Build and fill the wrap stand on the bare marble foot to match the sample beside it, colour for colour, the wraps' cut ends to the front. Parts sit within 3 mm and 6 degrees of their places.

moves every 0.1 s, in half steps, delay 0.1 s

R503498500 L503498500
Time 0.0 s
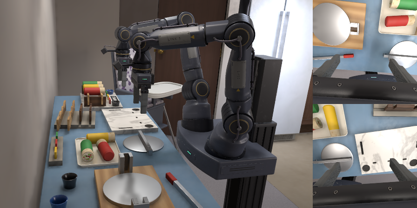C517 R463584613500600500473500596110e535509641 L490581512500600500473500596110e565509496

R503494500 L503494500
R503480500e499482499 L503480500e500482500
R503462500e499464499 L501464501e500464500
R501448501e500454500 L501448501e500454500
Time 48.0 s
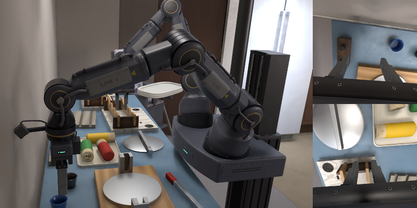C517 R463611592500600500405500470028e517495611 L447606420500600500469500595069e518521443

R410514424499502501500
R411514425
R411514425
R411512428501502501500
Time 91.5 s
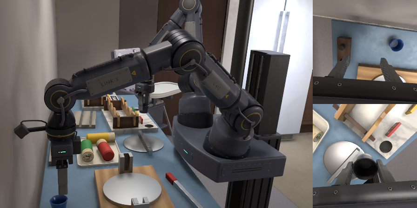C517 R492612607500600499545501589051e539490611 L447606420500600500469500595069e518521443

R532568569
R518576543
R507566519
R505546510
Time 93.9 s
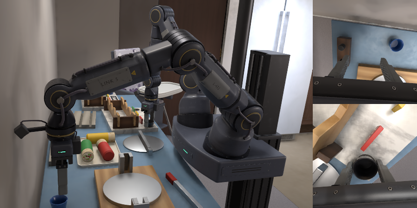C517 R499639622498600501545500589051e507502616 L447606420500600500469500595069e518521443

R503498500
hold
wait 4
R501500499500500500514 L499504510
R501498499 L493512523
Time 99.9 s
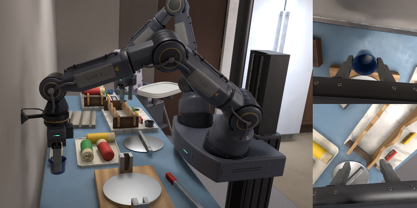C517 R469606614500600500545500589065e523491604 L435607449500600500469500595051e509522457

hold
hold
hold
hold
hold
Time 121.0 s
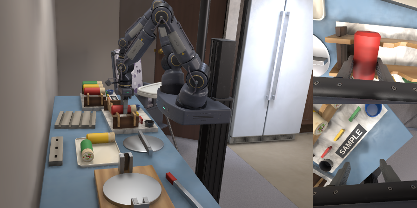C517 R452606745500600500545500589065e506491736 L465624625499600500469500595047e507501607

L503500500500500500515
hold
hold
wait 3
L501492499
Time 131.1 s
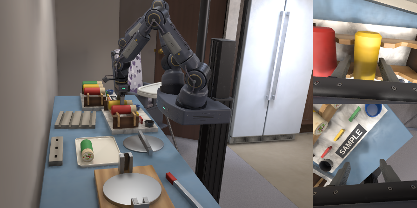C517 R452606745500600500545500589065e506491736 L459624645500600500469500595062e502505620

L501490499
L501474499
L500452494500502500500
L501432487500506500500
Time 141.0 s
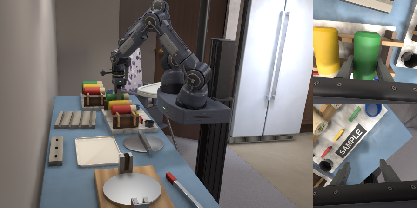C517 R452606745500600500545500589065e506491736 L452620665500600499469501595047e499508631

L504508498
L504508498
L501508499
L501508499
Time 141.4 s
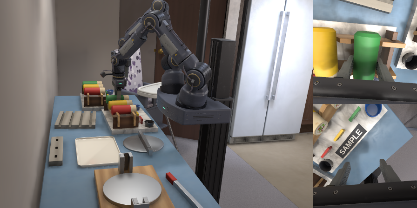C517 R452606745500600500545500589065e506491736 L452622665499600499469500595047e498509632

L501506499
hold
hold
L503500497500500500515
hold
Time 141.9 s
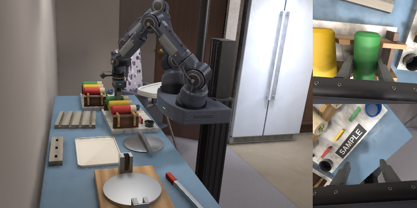C517 R452606745500600500545500589065e506491736 L452624665499600500469500595047e498510632

hold
hold
L503490500
L503474500
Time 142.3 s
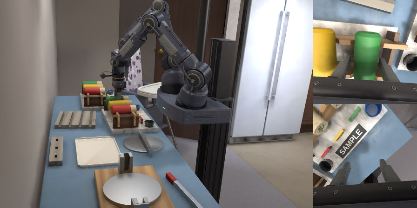C517 R452606745500600500545500589065e506491736 L452624665499600500469500595062e497510632

L504446498500500500518
L506418497
L510398492
L515388487
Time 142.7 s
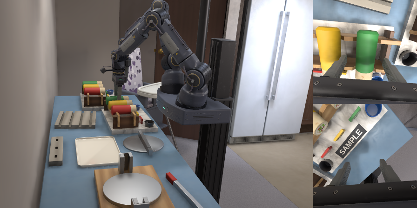C517 R452606745500600500545500589065e506491736 L452614665499600499469500595080e502505629

L526388475
L538396461
L555424445501500499500
L570458429
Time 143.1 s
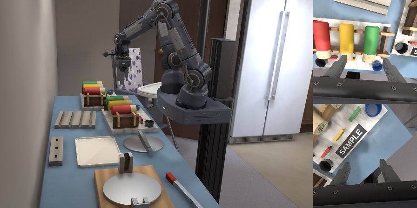C517 R452606745500600500545500589065e506491736 L457591660499600500469500595080e515495621

L574482424
L570494429
L555498445499500499500
L536500463
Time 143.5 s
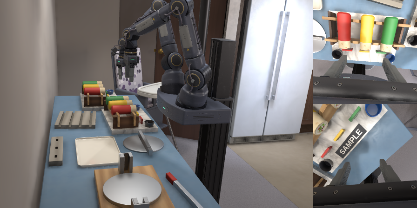C517 R452606745500600500545500589065e506491736 L471586646499600501469499595080e530489609

L520500481
L511500491
hold
L503498500
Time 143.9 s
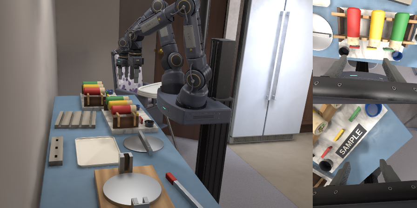C517 R452606745500600500545500589065e506491736 L476586640500600500469500595080e534488605

hold
hold
hold
hold
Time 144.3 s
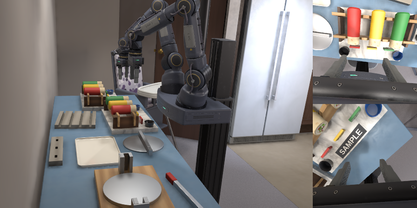C517 R452606745500600500545500589065e506491736 L476586641500600500469500595080e534488605

hold
hold
hold
hold
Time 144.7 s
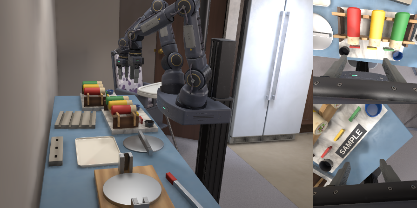C517 R452606745500600500545500589065e506491736 L476586641500600500469500595080e534488605

hold
hold
hold
hold
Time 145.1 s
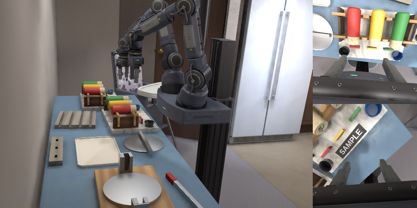C517 R452606745500600500545500589065e506491736 L476586641500600500469500595080e534488605

done
